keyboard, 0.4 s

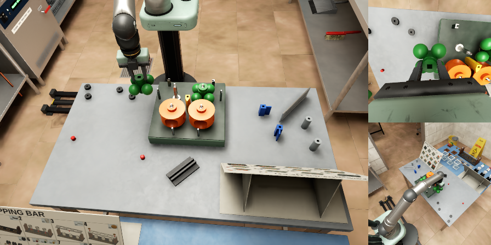R -227 697 712, -1 100 0, 100 1 5, 37. Base. Camera 912, -6 82 57, 100 7 0

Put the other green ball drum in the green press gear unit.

> d96 r33 w5 e3 x10
